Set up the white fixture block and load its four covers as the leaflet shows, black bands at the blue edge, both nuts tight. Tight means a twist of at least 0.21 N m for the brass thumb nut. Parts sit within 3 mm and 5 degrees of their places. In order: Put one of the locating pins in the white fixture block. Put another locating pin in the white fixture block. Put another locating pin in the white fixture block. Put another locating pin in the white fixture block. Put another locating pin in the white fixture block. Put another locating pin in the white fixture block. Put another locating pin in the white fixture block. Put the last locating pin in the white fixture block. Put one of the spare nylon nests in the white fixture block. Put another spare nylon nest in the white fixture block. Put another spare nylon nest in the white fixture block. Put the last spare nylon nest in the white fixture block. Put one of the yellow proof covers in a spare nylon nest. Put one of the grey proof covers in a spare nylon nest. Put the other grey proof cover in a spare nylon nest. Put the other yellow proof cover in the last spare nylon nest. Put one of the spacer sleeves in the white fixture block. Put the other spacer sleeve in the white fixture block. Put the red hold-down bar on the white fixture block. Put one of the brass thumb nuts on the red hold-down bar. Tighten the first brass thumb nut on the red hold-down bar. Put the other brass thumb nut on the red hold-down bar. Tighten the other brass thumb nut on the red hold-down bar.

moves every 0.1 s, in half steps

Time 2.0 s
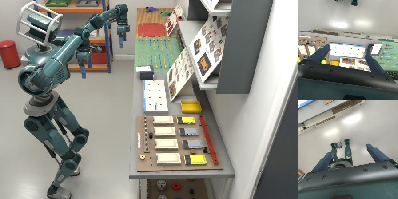C534 R419677572500600500490500401110e379657519 L462670657501600500509500600110e415650704

hold
hold
hold
hold
B503498497
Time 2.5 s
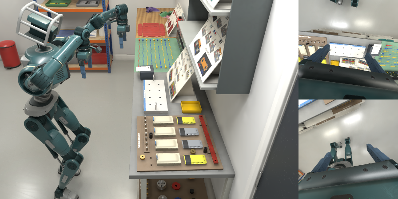C534 R419677572500600500490500401110e379657519 L462670657501600500509500600110e415650704

B509493491
B516487484
B522482477
B527477471
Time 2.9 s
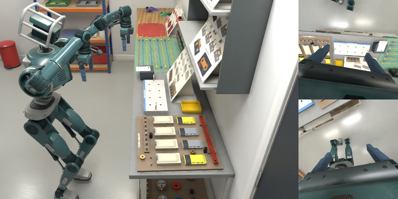C534 R422677561500600500485500401110e379657513 L469670644501600500515500599110e423650696

B532473466
B537469462
B541466458
B544463454
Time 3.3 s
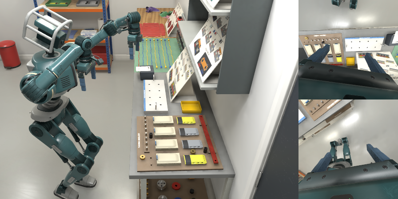C534 R427677537500600500474500404110e379657495 L483671614501600500526500597110e442650672

B546461451
B547459450
B547459450
B547459450
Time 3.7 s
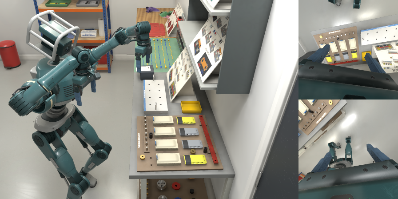C534 R430677505500600500460500408110e376657471 L496671573500600500539500592110e464650637

B546460451
B544462453
B541465456
B538468460
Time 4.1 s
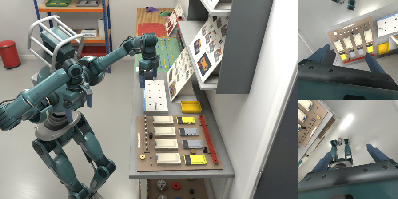C534 R428677479500600500449500414110e370657449 L502671539500600500550500587110e479650601

B534472465
B529476470
B523481475
B517486482
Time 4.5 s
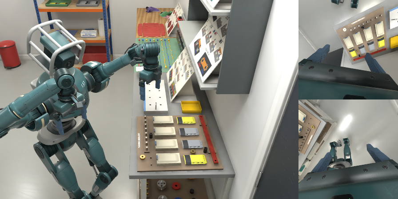C534 R424677458500600501441501419110e364657435 L504671510500600500558500581110e487650577

B511492489
B505496495
hold
hold
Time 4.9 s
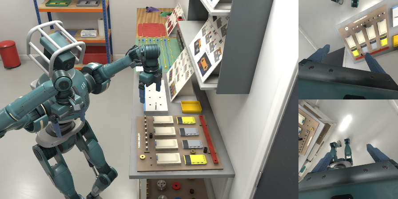C534 R424677456500600500440500420110e362657431 L504670506500600500559500581110e488650571

hold
hold
hold
hold
R491500491500506500500e484496502 L499500508
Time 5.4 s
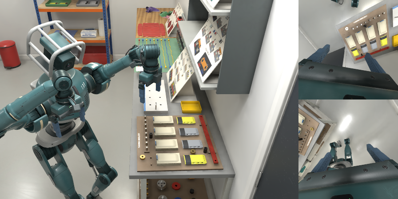C534 R424677456500600500440500420110e362657431 L504670506500600500559500581110e488650571

R478500477500512500500e468496502 L500504520500498500491e503494525
R459500457500522500500e443498503 L497522540500496500500e507490557
R446498441500530500500e429500506 L495542558500494500487e510490584
R445498439500530500500e426500509 L496562572500492500500e510496600
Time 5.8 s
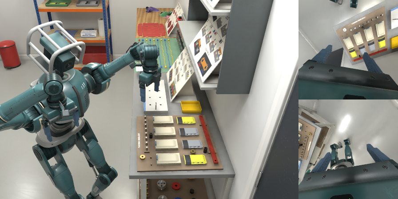C534 R416677448500600501429501429110e352656432 L503675514501600500557500582093e490649582

R450500446500526500500e438500511 L495572578500492500491e514510602
R464500462498520500500e457500509 L495580580500492502500e517526597
R479500475498512500500e475500507 L495580578500492502492
R491500489500506500500e489498505 L495582578500492500500
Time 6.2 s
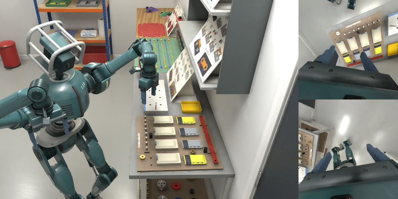C534 R409677440501600500420501440110e342656434 L502689528501600499553500585080e493653602

L495580578500492500491
L495580578502492500500
R500500500 L495582578502492502492
L495582578500492502500
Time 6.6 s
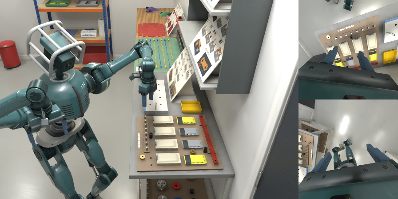C534 R408677439501600501419501441110e341656434 L501706544501600500548500588063e494664620

L495580576500492500491
L495580576500492500500
L495580576502492500492e471560575
L495582578502492500500
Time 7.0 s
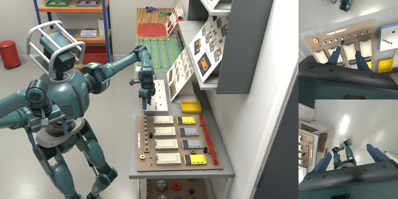C534 R408677439501600501419501441110e341656434 L500723560501600499543501590047e489678636

L495580576500492500492
L495580574500492500500
L496580572500494500493
L494578568500494500500
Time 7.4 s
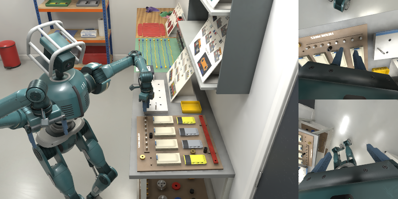C534 R408677439501600501419501441110e341656434 L499742577501600499537501593029e479693650

L495576564502494500496
L496568554502494500500
L497558542500494500500
L499542528
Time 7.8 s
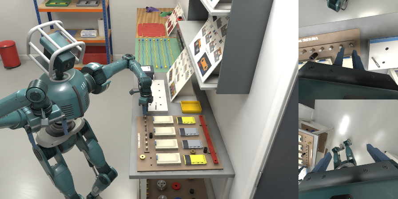C534 R408677439501600501419501441110e341656434 L498757588500600499533501594025e468702658

L500528514
L501514506
hold
L500500500
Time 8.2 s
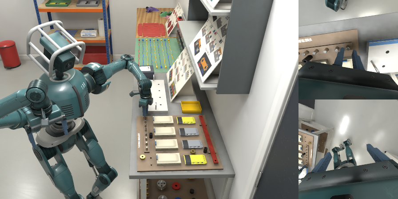C534 R408677439501600501419501441110e341656434 L498761591500600499533501595025e466703659

hold
hold
L500506498
L500514498
L500526498e509488495
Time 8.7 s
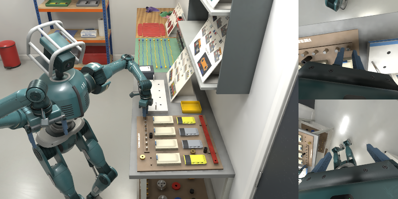C534 R408677439501600501419501441110e341656434 L498762590500600499533500594025e466702658

L498532498e508484497
L498526500e506486497
L500516500e502496498
L500506500500500498500e502498498
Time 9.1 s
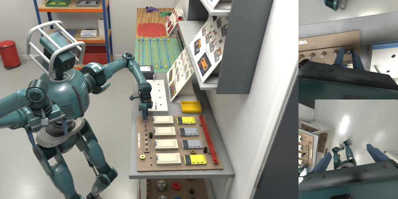C534 R408677439501600501419501441110e342656434 L498767590500600500533500595025e467700658

L500502500
hold
L500500500500500500475
hold
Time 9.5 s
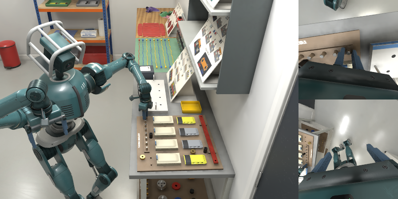C534 R408677439501600501419501441110e342656434 L498767590501600500533500595018e467700658

hold
hold
L500498500
L500486500
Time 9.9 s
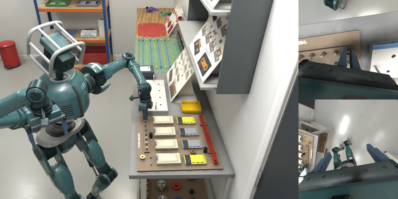C534 R408677439501600501419501441110e342656434 L498767590501600500533500595011e468700658

L502472502
L506460521500494500500
L511458546500486500500
L519468577500478500500e432532528
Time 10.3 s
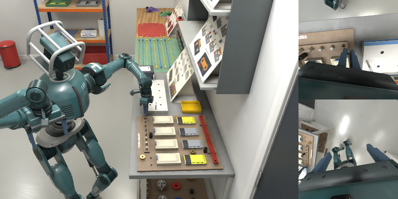C534 R408677439501600501419501441110e342656434 L499759596501600499527500596011e462702661

L525480598500474500500e425536525
L526494608500470500500e425530521
R500500500 L524502606502470500500e436522517
L522508591502474500500
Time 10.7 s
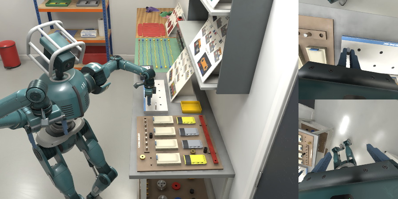C534 R408677439501600501419501441110e341656434 L503758616501600499508501600011e447708665

L518512571502480500500
L513516544502488500500
L505518523
L501512508500498500500
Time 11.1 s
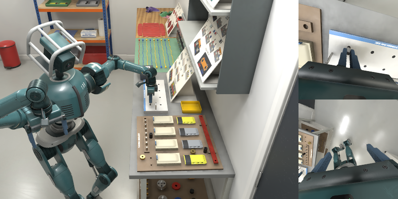C534 R408677439501600501419501441110e341656434 L506761626500600500499500600011e443708666

hold
hold
L500506498500500498500
L498514500
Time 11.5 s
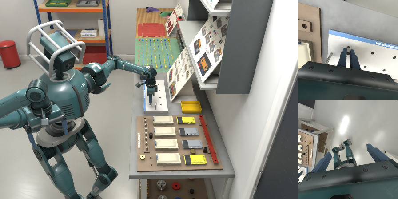C534 R408677439501600501419501441110e342656434 L506762626501600500498500600011e442709666

L498520500502500498500e496506500
L500522500
L500520500
L500518500498500500500
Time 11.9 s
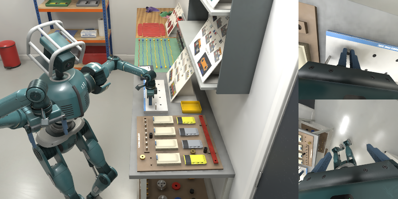C534 R408677439501600501419501441110e341656434 L506766626502600501498499600011e442709666

hold
L500504500
hold
hold
L500502500500500500514
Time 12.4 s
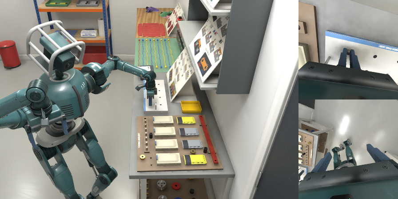C534 R408677439501600501419501441110e341656434 L506767626502600500498500600011e442709666

L500502500500500500511
hold
hold
L500494500
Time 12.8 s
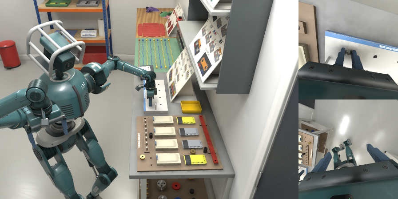C534 R408677439501600501419501441110e341656434 L506768626502600500498500600022e442709666

L500482500
L499472490
L495468473e512500497
L490468446500500500504e529498493
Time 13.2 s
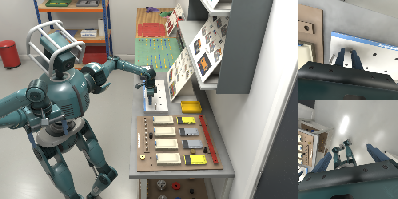C534 R408677439501600501419501441110e341656434 L505762623502600500498500600022e443709666

L485472418e548492489
L482478397500500502500e568482484
L481484389e581478475
L481490389
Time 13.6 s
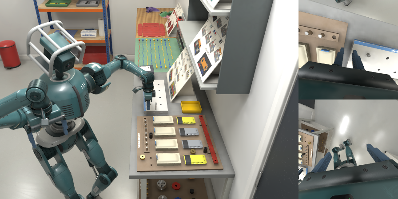C534 R408677439501600501419501441110e342656434 L502757602501600501498499600026e455706663

L481494389
L481506401500500502503
L485518418
L490526445498500502495
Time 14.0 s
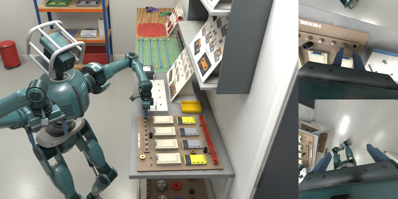C534 R408677439501600501419501441110e341656434 L499759584501600501498499600029e474697654

L495526471
L497518490
hold
L500502500
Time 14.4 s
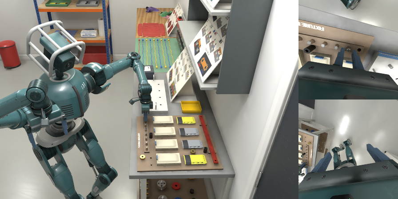C534 R408677439501600501419501441110e341656434 L498762580500600500498500600024e477696651

hold
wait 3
L502512500
L502522500
L500524500
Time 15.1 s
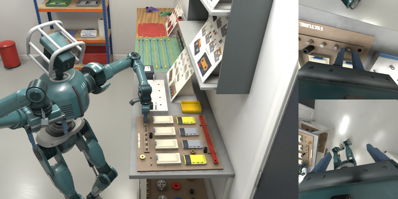C534 R408677439501600501419501441110e341656434 L498765580501600500498500600024e478696651

L500520500
L500512500
hold
hold
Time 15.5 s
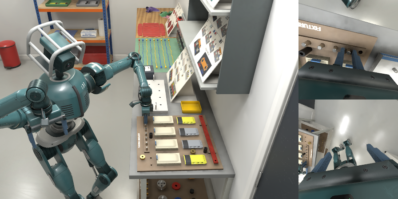C534 R408677439501600501419501441110e341656434 L498767580501600500498500600024e478696650

L500500500500500500476
hold
hold
hold
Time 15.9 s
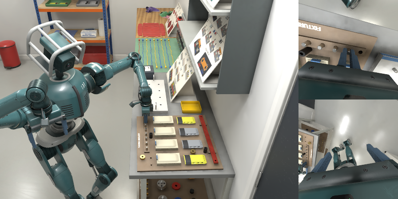C534 R408677439501600501419501441110e341656434 L498767580501600500498500600011e478696650

L500498500
L500488500
L502474502
L508454515
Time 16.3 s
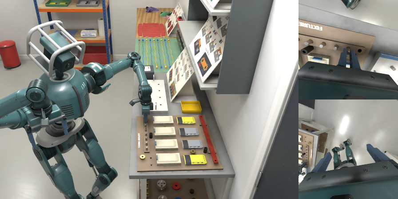C534 R408677439501600501419501441110e341656434 L499764581501600500498500600011e478696651

L520440535
L531440558500498500500
L542446573500496500500
L547452582502494500500
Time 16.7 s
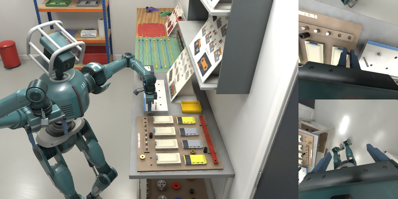C534 R408677439501600501419501441110e341656434 L505752593501600499496501600011e468699657

L550458586502494500500
L550466588502494498500
L550474590e473520511
L550488588502496498500
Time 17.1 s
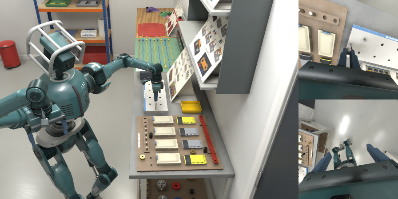C534 R408677439501600501419501441110e341656434 L515745612501600500493500600011e461703661

L549506584500494500500
L542534571
L532556556
L520566535502498498500e496504502
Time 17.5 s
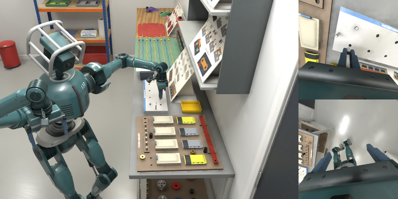C534 R408677439501600501419501441110e341656434 L523753626500600500490500600011e458703662

L510562517e496506502
L504546504
L500528500
L500514500
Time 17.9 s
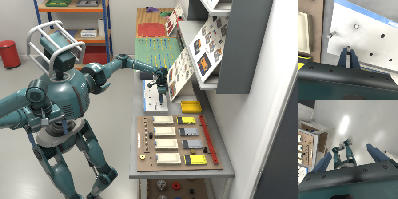C534 R408677439501600501419501441110e342656434 L524761627501600500489500599011e458704662

hold
hold
hold
L500506500
L500512500
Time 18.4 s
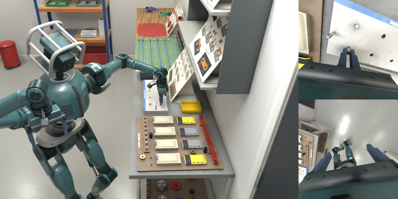C534 R408677439501600501419501441110e342656434 L524762627501600500489500599011e458704662

L500518500
L500520500
L500520500
L500518500
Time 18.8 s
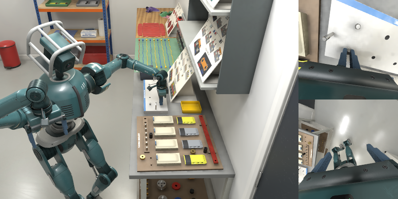C534 R408677439501600501419501441110e342656434 L524767627501600500489500599011e458703662

hold
hold
hold
L500502500500500500514
L500502500500500500511
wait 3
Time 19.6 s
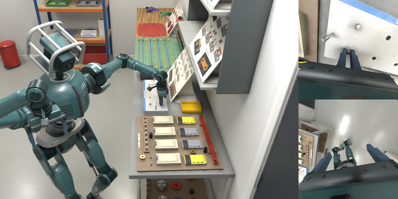C534 R408677439501600501419501441110e342656434 L524767627501600500490500599018e458703662

hold
L500492500
L500480500
L499458494
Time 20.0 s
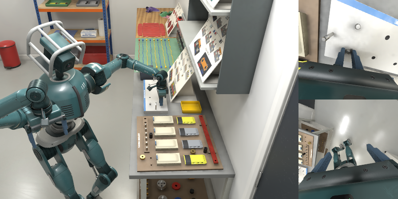C534 R408677439501600501419501441110e342656434 L524766627501600500489500599022e458703662

L494434485e498508500
L486424466500498500500
L475432443
L463454419500496502504
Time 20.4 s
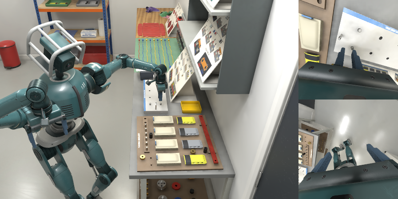C534 R408677439501600501419501441110e342656434 L521752620501600500489500599022e459704662

L457476406500496502500
L453494402500496502500
L453506400500496500497
L453516400500496500500
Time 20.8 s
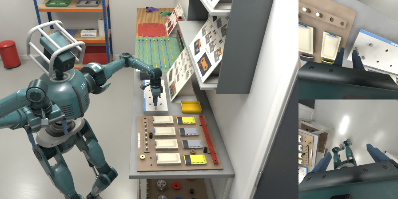C534 R408677439501600501419501441110e342656434 L513749603501600501486500599026e466700659

L455520402498496502500
L457524406498496502500
L458530411498496502500
L463536421500496500500
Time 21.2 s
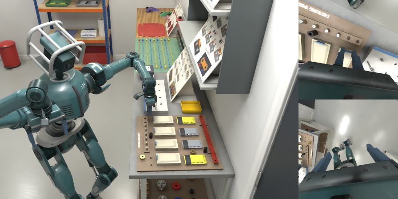C534 R408677439501600501419501441110e342656434 L504753582501600500483500599023e478695651

L471540436500496500504e550480451
L481538457e535486462
L491530477e516492480
L497518492498500500497
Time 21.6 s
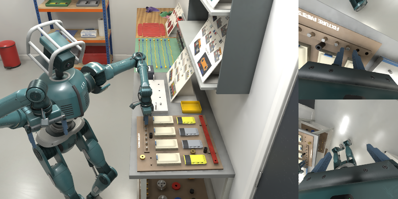C534 R408677439501600501419501441110e341656434 L499761571501600501481499598027e486692642

L500506498
hold
hold
hold
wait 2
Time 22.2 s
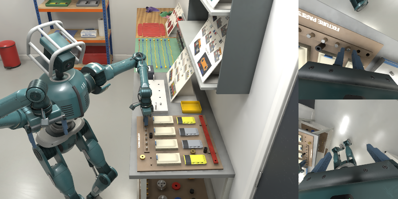C534 R408677439501600501419501441110e342656434 L498762570501600500481500598024e486692642

L502512500
L502522500
L502524500
L500520500
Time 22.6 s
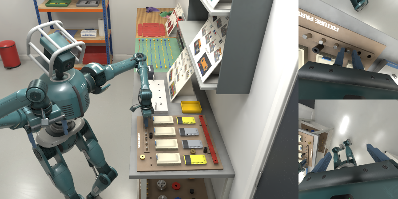C534 R408677439501600501419501441110e342656434 L499766570501600500481500598024e487693642

L500512500
hold
hold
L500500500500500500476
hold
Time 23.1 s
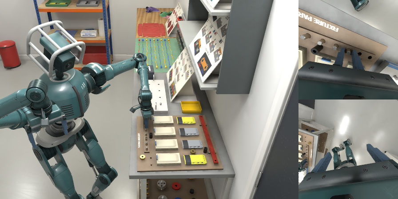C534 R408677439501600501419501441110e342656434 L499767570501600500481500598021e487693642

hold
hold
L500498500
L500488500
